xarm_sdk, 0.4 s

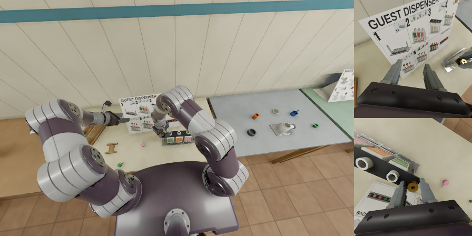R 398 40 977, 0 0 -100, -57 82 0, 36. L 500 277 1074, 49 -46 -74, -68 -73 1, 56. Base. Camera 14 -8 1716, 56 -8 -82, -14 -99 0
right.set_servo_cartesian([397.8, 40.4, 976.5, -179.9, 0.0, -145.0])
right.set_gripper_position(328)
left.set_servo_cartesian([499.9, 277.1, 1074.3, 179.6, -42.4, -42.8])
left.set_gripper_position(508)
base.move(0.0, 0.0, 0.0)

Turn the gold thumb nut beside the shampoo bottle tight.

right.set_servo_cartesian([397.6, 40.2, 975.9, -180.0, -0.1, -88.6])
left.set_servo_cartesian([499.8, 277.1, 1074.3, 179.6, -42.4, -42.8])
base.move(0.0, 0.1, 0.0)
